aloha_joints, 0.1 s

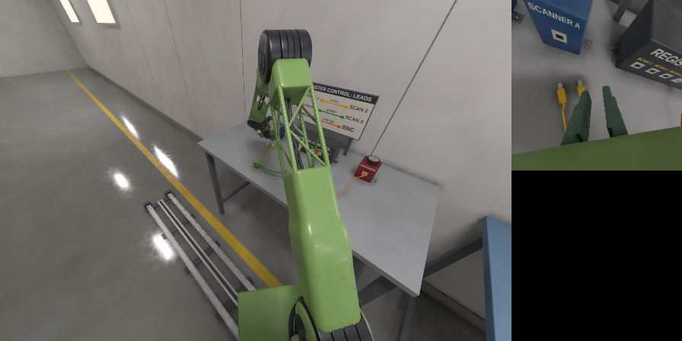R joints -5 43 96 -63 41 74, 973 -61 69, 32 -55 -77, -40 -81 42, 21. Torso joints 575. Base. Head -7 41. Camera 24 185 654, 75 -9 -66, -12 -99 0
[-0.086, 0.754, 1.683, -1.100, 0.707, 1.292, 0.20, 0.575, 0.000, 0.000, 0.000, -0.122, 0.721]

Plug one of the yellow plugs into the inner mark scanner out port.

[-0.085, 0.753, 1.686, -1.101, 0.705, 1.292, 0.20, 0.575, 0.028, 0.023, 0.013, -0.122, 0.721]
